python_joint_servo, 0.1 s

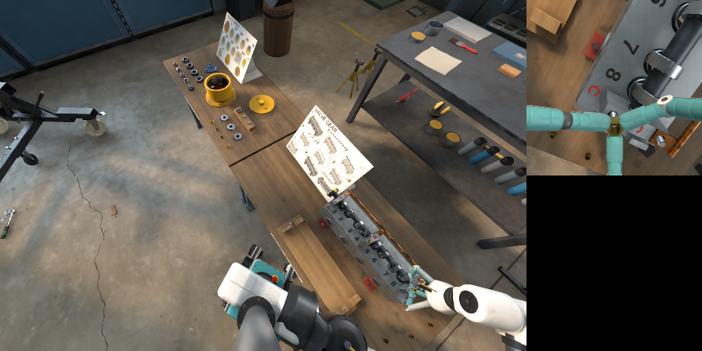R joints 90 112 -73 124 -85 96 -137, 284 -475 184, 8 -4 -100, 86 -50 9, 8, tips 0 -10 166, 10 6 166, -9 5 166. Torso joints 311. Base. Camera 86 17 1016, 39 21 -89, 46 -89 -1
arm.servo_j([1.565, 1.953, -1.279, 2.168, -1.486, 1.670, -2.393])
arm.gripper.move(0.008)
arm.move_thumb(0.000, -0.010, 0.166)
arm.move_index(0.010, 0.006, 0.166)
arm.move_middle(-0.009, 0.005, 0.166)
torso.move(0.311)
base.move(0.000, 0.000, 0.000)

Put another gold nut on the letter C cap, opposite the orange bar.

arm.servo_j([1.560, 1.955, -1.292, 2.167, -1.494, 1.654, -2.397])
arm.gripper.move(0.000)
arm.move_thumb(0.000, -0.005, 0.164)
arm.move_index(0.001, 0.001, 0.161)
arm.move_middle(-0.001, 0.001, 0.161)
